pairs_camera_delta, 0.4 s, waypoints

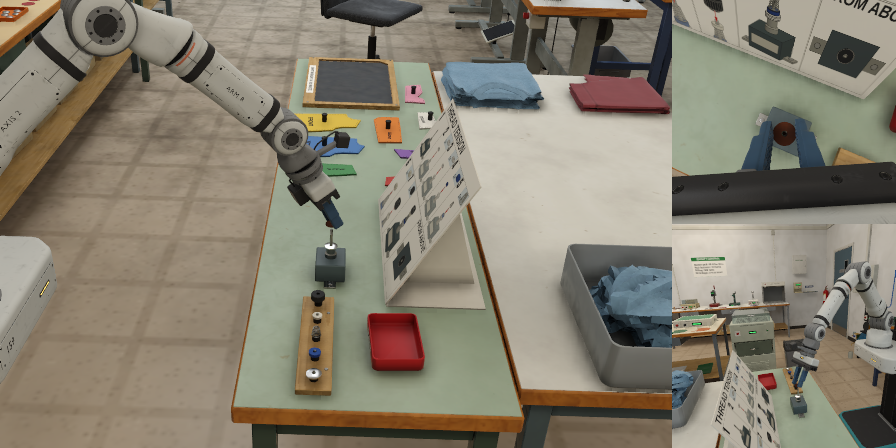R -6 -12 1502, 38 68 63, 44 46 -77, 23. Base. Camera 877, 3 -86 -50

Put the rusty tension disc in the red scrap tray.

position x=+32 y=+21 z=-59 rotation rx=-0.3 ry=+5.1 rz=+3.1 grip=-3
